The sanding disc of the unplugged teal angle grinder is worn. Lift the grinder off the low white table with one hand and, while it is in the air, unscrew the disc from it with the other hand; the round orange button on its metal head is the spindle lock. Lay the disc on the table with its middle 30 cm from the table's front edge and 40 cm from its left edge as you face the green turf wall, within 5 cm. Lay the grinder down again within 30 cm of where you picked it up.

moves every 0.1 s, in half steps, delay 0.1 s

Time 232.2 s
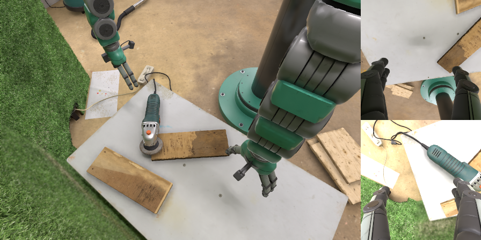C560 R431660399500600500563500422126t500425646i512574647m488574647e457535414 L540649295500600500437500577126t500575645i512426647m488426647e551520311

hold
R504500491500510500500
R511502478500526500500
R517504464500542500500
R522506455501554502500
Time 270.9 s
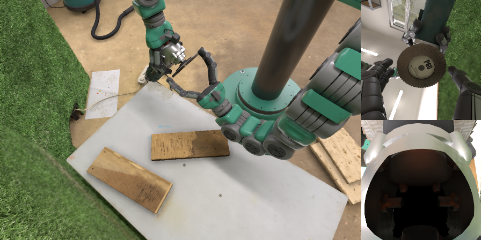C560 R484625374519597485436501423040t500466644i512518643m488527647e482499407 L498614362436446555429514431112t500565645i512435647m488436647e566596310

L500500500427438563500e498498501
Ri500487496m500475491 L500500500428438565500e498500501
L500500500428438565500e498500501
L500500500427438563500
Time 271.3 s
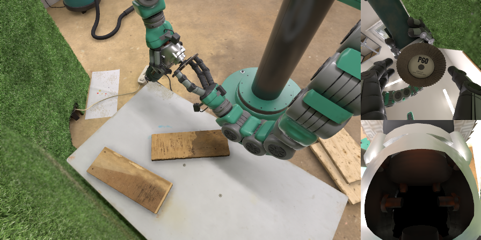C560 R484625374519597485436501423040t500466644i512518643m488527647e482499407 L498614362436446555474448418112t500565645i512435647m488436647e566596309

L500500500427438563500
L500500500428438565500e500500500
L500500500428438565500e496500500
L498500501427438563500e496498500
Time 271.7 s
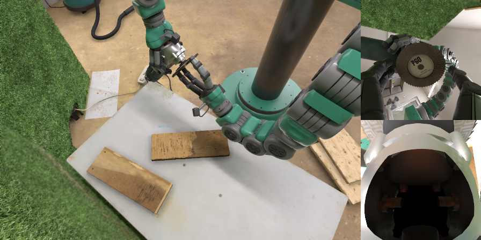C560 R484625374519597485436501423040t500466644i512519643m488527647e482499407 L498614362436446554529417452112t500565645i512435647m488436647e566596309

L500500500427438563500
L500500500426438566500e500500500
L500500500426438566500e498500501
L500500500427440563500e498500501
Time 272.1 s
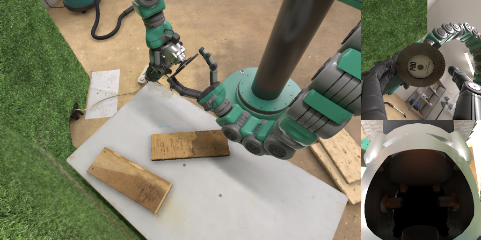C560 R484625374519597485436501423040t500466644i512519643m488527647e482499407 L498614362436446554572434520112t500565645i512435647m488436647e566596309

L500500500429440562500
L500500500432442560500e498500501
L500500500457462538500
L500500500483486516500
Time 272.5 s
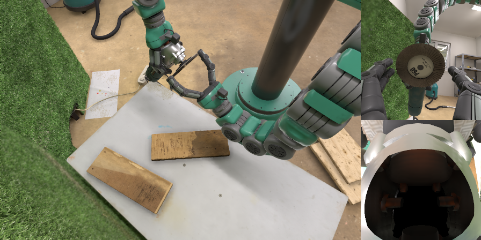C560 R484625374519597485436501423040t500466644i512519643m488527647e482499407 L498614362436446555568492573112t500565645i512435647m488436647e566596309

hold
hold
L501498502t500494500i500505500m500506500
Lt500489500i500511500m500511500
Lt500489500i500512500m500512500
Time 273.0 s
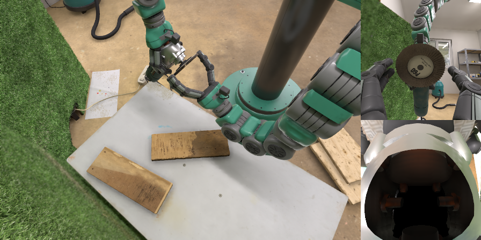C560 R484625374519597485436501423040t500466644i512519643m488527647e482499407 L498614362436446555564502577111t500564645i512436647m488437647e566596309

Lt500492500i500512500m500506500
Lt500499502i500503501m500505501
Lt500484502i500514501m500516501
Lt500469499i500524500m500526500
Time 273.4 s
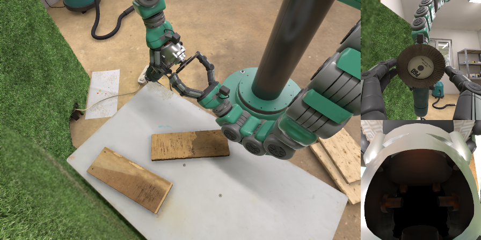C560 R484625374519597485436501423040t500466644i512518643m488527647e482499407 L498614362436446555564502577097t500558645i512444646m488443646e566596309

Lt500464497i500528499m500530499
Lt500462496i500531498m500533498
Li500532498
R499492498503500505500 L499498503
R501492497506500508500 L499496503
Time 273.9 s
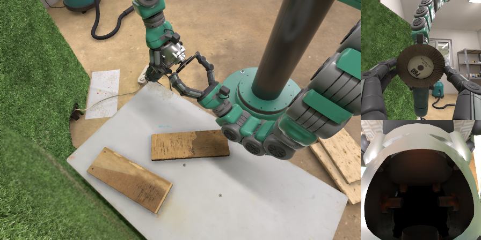C560 R484625374519597485436501423040t500466644i512518643m488527647e482499407 L498614362436446555564502577094t500556646i512445647m488445647e566596309

R503492496507500510500 L497496504
R504494495507500510500 L496496505504504495500
R505496497506500508500 L495496507530524475500
L495496507557548450500
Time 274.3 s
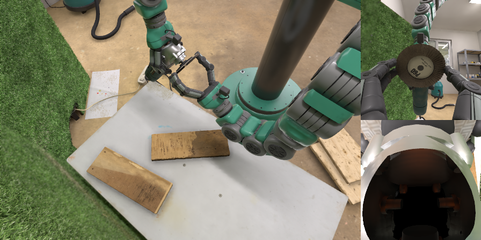C560 R484624374517598487436501423040t500466644i512518643m488527647e484498404 L498614362436446555566498575094t500556646i512445647m488445647e566595309

L497496506571560438500e491496505
L497494506575564436500e496496505
R503494496506500508500 L497496506574564434500e496498505
L495496507574564434500e495494503
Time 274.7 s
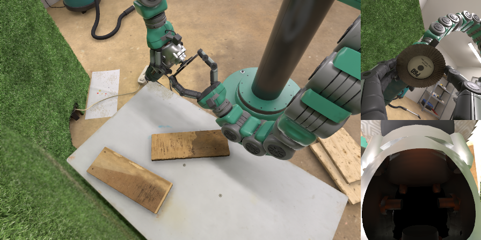C560 R484624374517598487436501423040t500466644i512518643m488527647e484498404 L498614362436446555575439527094t500556646i512445647m488445647e565596310

L497496506574562434500e496494505
L497496506574562434500e496494505
L497496506574562434500e495494503
L497496506574564434500e495492503
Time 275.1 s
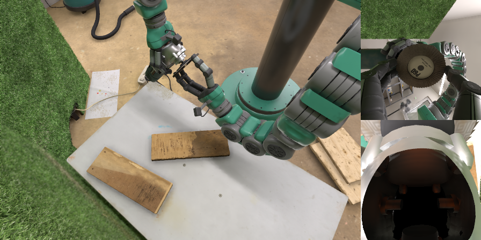C560 R484624374517598487436501423040t500466644i512518643m488527647e484498404 L498614362436445554537416459094t500556646i512446647m488445647e565596310

L497496506574564434500e495492503
R504496498 L497494506574564434500e496492500
L497494506574566434500e496492500
L497494506572566435500e494492501
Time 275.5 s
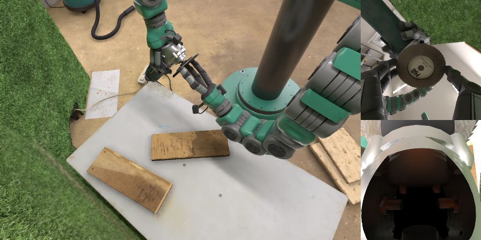C560 R484624374517598487436501423040t500466644i512518643m488527647e484498405 L498614362436446554475449418094t500557646i512446647m488446647e565596310

L497496506572564435500e494494501
L497494506574564434500e495494503
L497494504574564434500e495494503
L497494504574564434500e495496503
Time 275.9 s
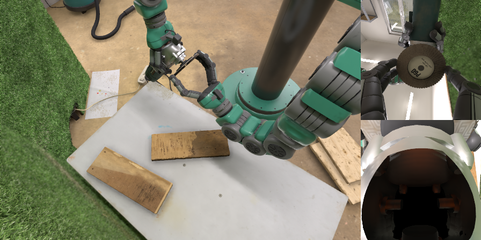C560 R484624374517598487436501423040t500466644i512518643m488527647e484498404 L498614362436446554429515431094t500557646i512446647m488446647e565596310

L496496505573564437500e495496503
L497496506570560439500e496498505
R502494499503500505500 L497496504545538461500
R500492500502500504500 L501498502
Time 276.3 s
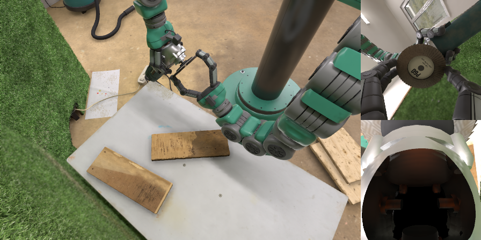C560 R484624374517598487436501423040t500466644i512518643m488527647e484498404 L498614362436446555429569485094t500557646i512446647m488446647e565596310

L504502498
R500492500505498504500 L508504494501500497500
hold
L504500498
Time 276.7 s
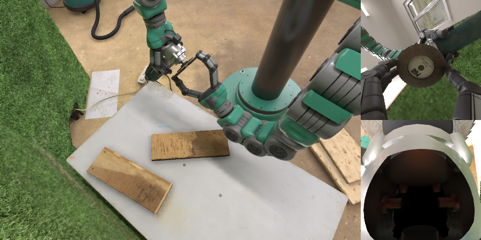C560 R484624374518598487436501423040t500466644i512518643m488527647e484498405 L499615361435446554431572489094t500557646i512446647m488446647e566596309

R500492500502500504500
hold
L503502496
R498492501 L517514484498500496500
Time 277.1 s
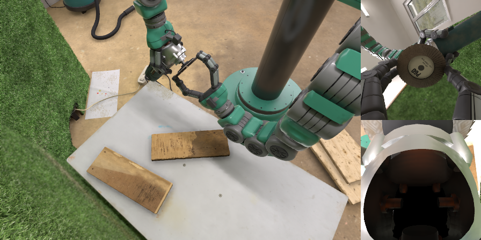C560 R484624374517598487436501423040t500466644i512518643m488527647e484498405 L499615361435446554431572489094t500557646i512446647m488446647e566596309

L532530467493498495500
Rt500530490i500488497 L541544454477490499500
L542550446460482505500
L535548446444478509500
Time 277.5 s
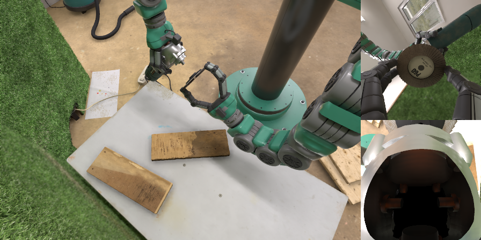C560 R484624374517598487436501423040t500466644i512519643m488527647e484498405 L506622354432454557433571478094t500557646i512446647m488446647e573597304

R498492501502500504500 L528546445435478509500
R495498503502504504500 L520544449431480507500
R490504503503508505500 L515544451430484505500
R487510505503512505500 L511540451429490503500
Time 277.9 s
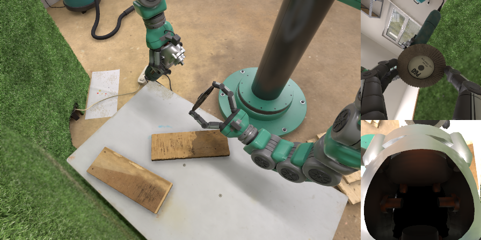C560 R484625374517598487435501424040t500466644i512519643m488527647e484498405 L511632344425474561436551443094t500557646i512446647m488446647e582590295

R483514507503514505500 L510540450428494501500
R481520510503516505500 L509540452428498500500
R478524509504518507500 L505540450427500498500
R474526511504520507500 L504542453428506497500
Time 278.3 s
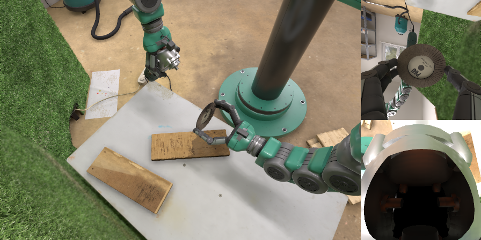C560 R479630376513598486426500432040t500466644i512519643m488527647e482502405 L514642333422510562439510421094t500557646i512446647m488446647e585576289

R472524510504522507500 L505540454428512497500
R473524509504522507500 L505540454430516496500
R475524509504520507500 L506540456432520495500
R475524509504522507500 L504540453432524495500
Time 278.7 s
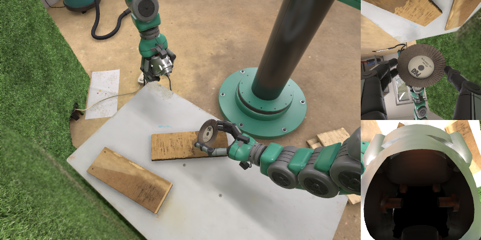C560 R474637377509598485418499443040t500466644i512519643m488527647e479508405 L515651324427538556433476429094t500557646i512446647m488446647e581563287

R472526510504522507500 L504540451433528492500
R474526511504522507500 L503542453435530489500
R476526510504522507500 L504542455437534488500
R475524509504522507500 L503542453439538487500
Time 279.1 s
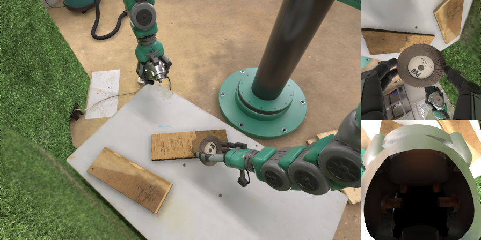C560 R468644379503599485410496457040t500466644i512519643m488527647e477515405 L517661314440566545420453461094t500557646i512446647m488446647e573553290

R473524509504522507500 L503542453442540485500
R474524511504522507500 L502542456445544481500
R477526512505522504500 L503544458449546480500
R481524510505520504500 L501546459454544477500
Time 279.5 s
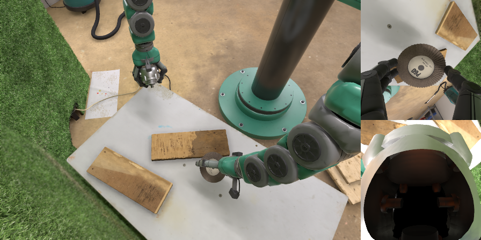C560 R462652381496599485404493475040t500466644i512519643m488527647e475521404 L519672302462589525410458513094t500557646i512446647m488446647e563550296

R481520508505518504500 L499548460458542477500
R483516507505516504500 L498556465467528476500
R483514507505514504500 L499570469474510475500e447558537
R483512507504514503500 L501578472478500475500e451574539
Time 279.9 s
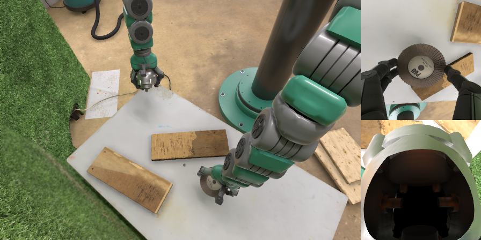C560 R457658383492599487401491487040t500466644i512519643m488527647e474528403 L520683293483598508412481544094t500557646i512446647m488446647e552554302

R483512507502514504500 L500580475481498481500e463582537
R483512507502514504500 L506586486485498485500
R485512506504512503500 L505578493
R487510505504512503500 L506566499
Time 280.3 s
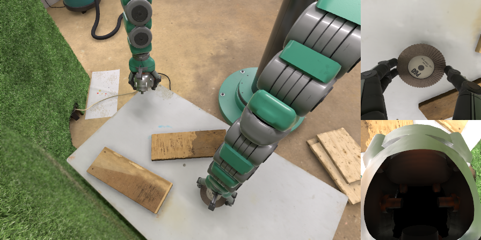C560 R454662384490599488401489496040t500466644i512519643m488527647e474532402 L520698289494600498411495545094t500557646i512446647m488446647e544571308

R489508506504510503500 L504550503
R490504507504508503500 L502538504499498498500
R496498505503504501500 L500518500
hold
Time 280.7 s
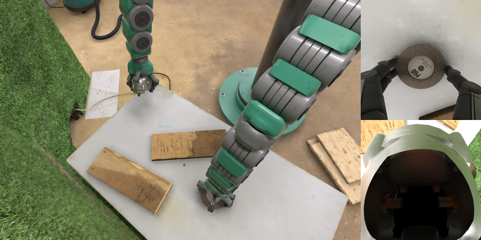C560 R451666385487599490401487504040t500466644i512519643m488527647e475537402 L520708288496600497411498545094t500557646i512446647m488446646e545583311

hold
hold
Lt500480500i500516500m500516500
Lt500501500i500500501m500500501
Li500499500m500499500
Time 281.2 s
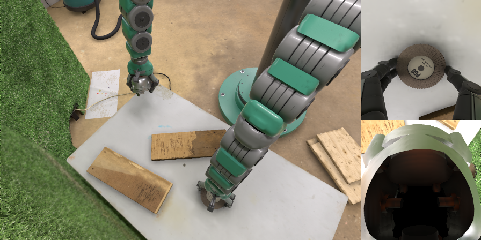C560 R451666385487599490401487504040t500466644i512519643m488527647e475537402 L520708288496600497410498544095t500557646i512446647m488445646e544583312

Lt500501500i500499500m500499500
L503506501t500501500i500499500m500499500
Lt500502500i500498500m500498500
R502490504 Lt500508500i500491500m500491501
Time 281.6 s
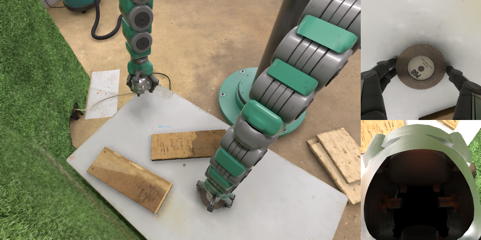C560 R451666385487599490401487504040t500466644i512519643m488527647e475537402 L520709288496600497410498544100t500560646i512444647m488443646e544584312

Li500491500m500488500
Lt500505500i500494500m500487500
Lt500501500m500491499
Lt500499500
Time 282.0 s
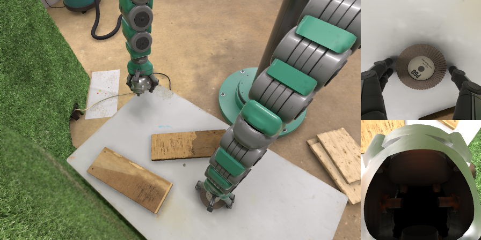C560 R451666385487599490401487504040t500466644i512519643m488527647e474537402 L520709288497600497410498544117t500567646i512435647m488432647e544584312

hold
R503500501 L504488500t500499500m500501500
R503516501 L505462502
R501530502 L504432503502500499500m500505501
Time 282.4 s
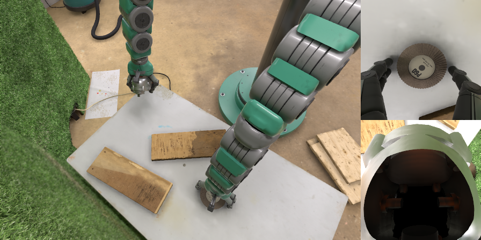C560 R451668385487599490401487504040t500466644i512519643m488527647e474537402 L521708289496600497410498544116t500566646i512436647m488430646e544583312

R501536497 L504410503504500498500m500505500
R500538491 L508402507504500495500
R501538479 L507398505504500495500m500502500
R501540472 L508404507
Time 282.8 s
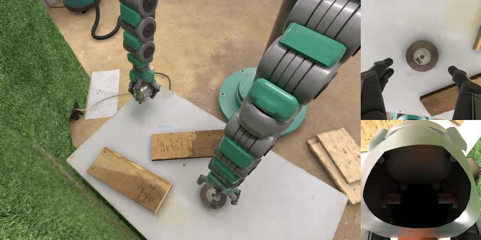C560 R451676383487599491401487504039t500466644i512519643m488526646e474546402 L522689290497600498410498544114t500566646i512436647m488435646e542564310

R500540470 L511414508504500495500
R499544473i500486496m500479493 L508424507
R499544473 L506436508
R500544475 L505454506
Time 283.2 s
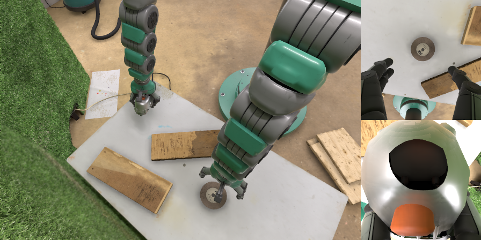C560 R450686377487599492401488504036t500468643i512519643m488523645e473556399 L523671291498600499410499545114t500566646i512436647m488435647e542545309

R502540478 L504480503503500496500
R502542478t500526491i500483494m500481494 L499494498
R501542479
R500538482
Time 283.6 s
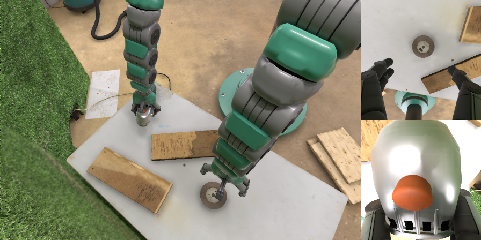C560 R450694373487599493401487503035t500470643i512521644m488523644e474567397 L524667292500600500410500545114t500566646i512436647m488435647e543540310

R501534481
R502530483496502500500t500525492i500482494m500484496
R502526486
R502522490
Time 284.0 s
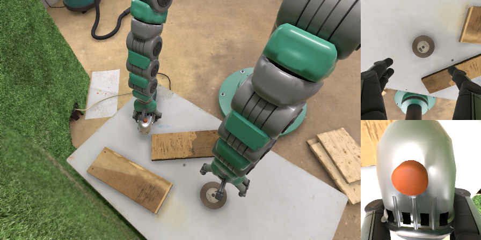C560 R450704369487599493401487503033t500470643i512520643m488520644e475577396 L524667291500600500410500544114t500566646i512436647m488435647e543540310

R503520494i500484496m500486497
R502514495
Ri500482494m500488497
hold
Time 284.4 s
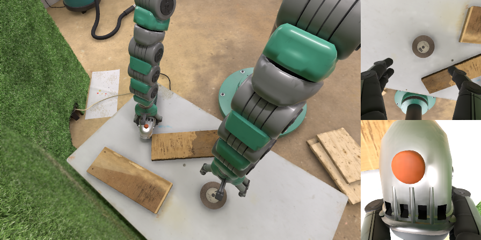C560 R450708367487599494401487503032t500470643i512520643m488518643e477583396 L524667291500600500410500544114t500566646i512436647m488435647e543540310

Ri500481494m500490498
hold
Rt500524492i500483495m500491498
R498500501t500512497i500491498m500495499
Rt500499500i500499500m500499500
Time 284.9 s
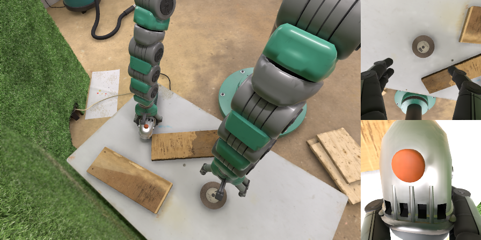C560 R450708367487599493401487504032t500470643i512520643m488518644e477583396 L524667291500600500410500544114t500566646i512436647m488435647e543540310

Ri500501500m500501500
Rt500499500i500501500m500502500
Ri500501500m500502500
Rt500499500i500502500m500503500
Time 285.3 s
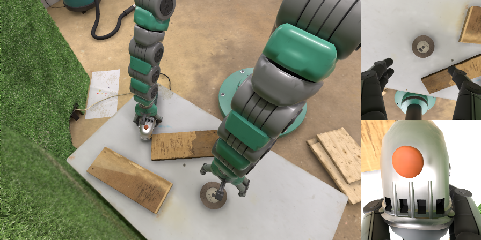C560 R450708367487599492401487504038t500466643i512522643m488520644e476584397 L524667291500600500410500544114t500566646i512436647m488435647e542540310

Rt500492501i500514501m500517501
Rt500483502i500523502m500527502
R502496499t500475501i500531501m500535500
Rt500473499i500530499m500527499
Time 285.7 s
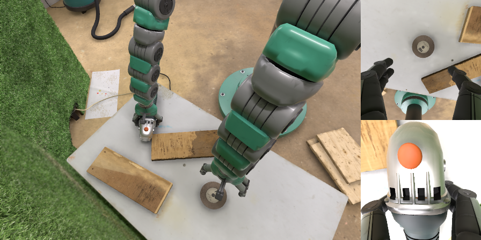C560 R450708367487599491401488505052t500462644i512532645m488529645e476583397 L524667291500600500410500544114t500566646i512436647m488435647e542540310

Rt500476498i500519500m500517500
Rt500481497m500507501
Rt500495500i500500501m500502501
Rt500502501
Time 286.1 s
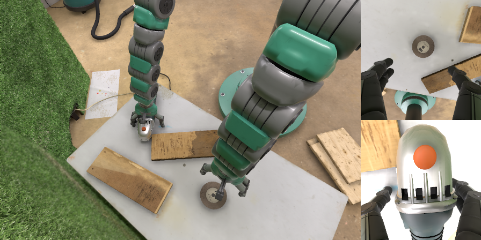C560 R450708367487599491401487504116t500429644i512563646m488561646e476583397 L524667291500600500410500544114t500566646i512436647m488435647e543540310

Rt500507502
Rt500507502
R501486502t500508502i500499500
R505464504t500507502
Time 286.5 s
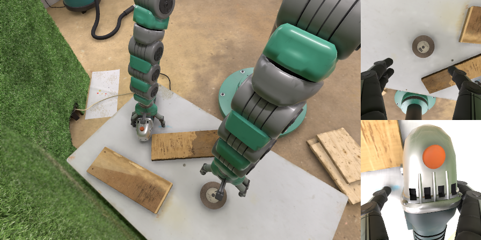C560 R450708367487599491401488504115t500429644i512562646m488561646e476583397 L524667291500600500410500544114t500566646i512436647m488435647e543540310

R509436504
R514416509t500502500
R511402508t500502499
R511398508
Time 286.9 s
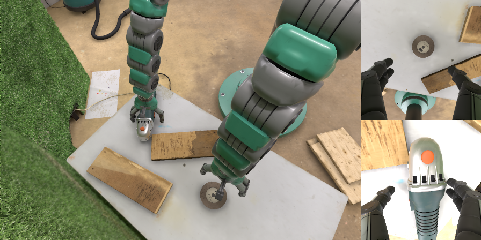C560 R451698368487599491401487504108t500436646i512561646m488561646e476568394 L524667291500600500410500544114t500566646i512436647m488435647e543540310

R511402508t500501500
R509412509
R508426507e514430506
R503436505
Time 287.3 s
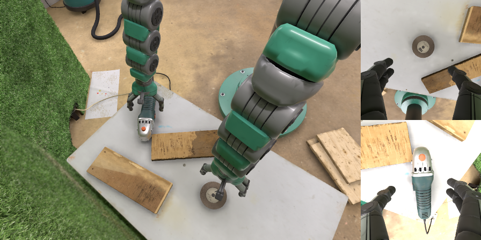C560 R454677370486599490401487504106t500438645i512561646m488561646e478547393 L524667291500600500410500544114t500566646i512436647m488435647e543540310

R505460506
R503482501
hold
L500500500
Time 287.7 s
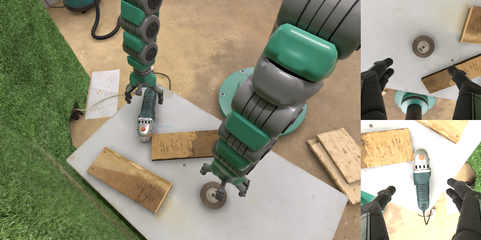C560 R455666371487599491401487504106t500438646i512561646m488561646e481538394 L524667291500600500410500544114t500566646i512436647m488435647e543540310

hold
hold
hold
hold
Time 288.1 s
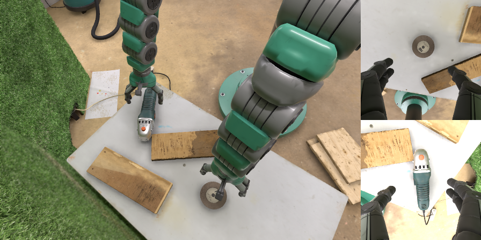C560 R455666371487599491401487504106t500438646i512561646m488561646e480538394 L524667291500600500410500544114t500566646i512436647m488435647e543540310

hold
hold
hold
hold
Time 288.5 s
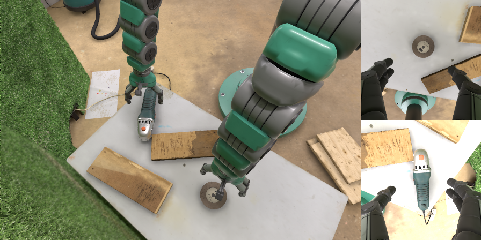C560 R455666371487599491401487504106t500438646i512561646m488561646e480538394 L524667291500600500410500544114t500566646i512436647m488435647e543540310

hold
hold
hold
hold
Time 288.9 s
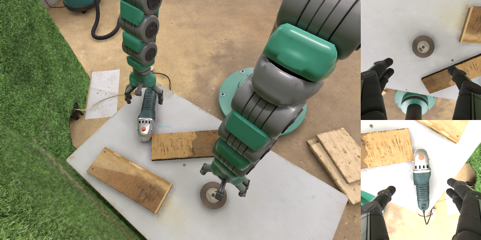C560 R455666371487599491401487504106t500438646i512561646m488561646e480538394 L524667291500600500410500544114t500566646i512436647m488435647e543540310

hold
hold
hold
hold
